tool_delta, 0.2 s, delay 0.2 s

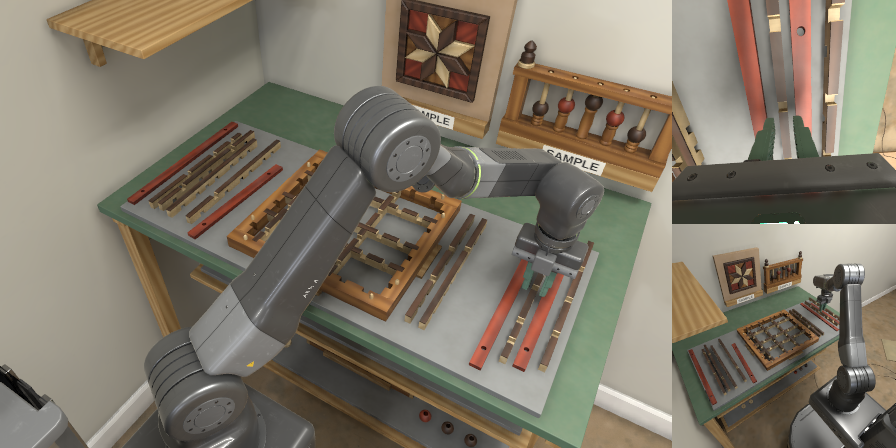R 365 779 643, 0 100 0, 85 0 -53, 22. Base. Camera 1661, -1 69 72, 100 1 0

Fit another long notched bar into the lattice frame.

R500500518500500500500 B500500500
